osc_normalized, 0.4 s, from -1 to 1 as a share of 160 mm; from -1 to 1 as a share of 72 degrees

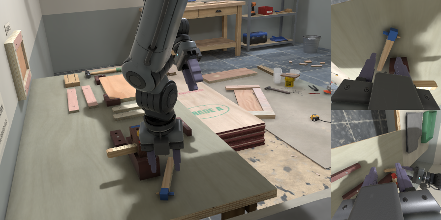R 103 -47 180, -2 70 -71, -2 71 70, 46. L 277 185 64, -10 -24 -97, 95 -31 -2, 46. Base. Camera 445 822 482, -25 -89 -38, -96 29 -6

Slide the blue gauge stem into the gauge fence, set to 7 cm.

[0.000, 0.000, 0.000, 0.000, 0.000, 0.000, 0.03, 0.017, 0.036, -0.077, -0.015, -0.008, -0.064, 0.01, 0.000, 0.000, 0.000]
